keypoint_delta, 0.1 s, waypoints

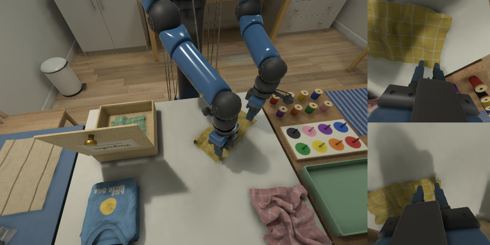R 118 563 279, 8 99 -8, -71 0 -71, 30. L 261 565 437, 0 100 0, 63 0 78, 26. Base. Camera 609, -3 81 58, 100 4 0

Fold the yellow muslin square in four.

R509506497498500493505500499 L499506510501500505499500495
